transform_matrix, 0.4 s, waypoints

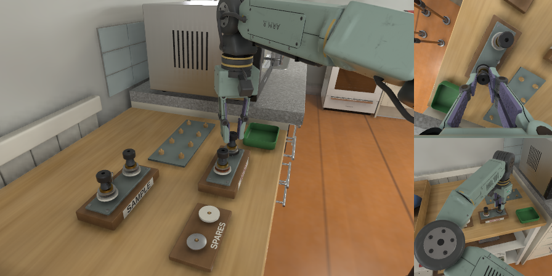R 700 -1 90, 0 0 -100, 92 40 0, 23. Camera 620 544 369, 22 -85 -48, -97 -26 1
matrix: -0.398 0.917 -0.003 0.700 0.917 0.398 0.001 -0.001 0.002 -0.003 -1.000 0.090; gripper: 0.023

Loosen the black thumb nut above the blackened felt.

matrix: 0.476 0.879 -0.001 0.700 0.879 -0.476 0.003 0.000 0.002 -0.003 -1.000 0.090; gripper: 0.038
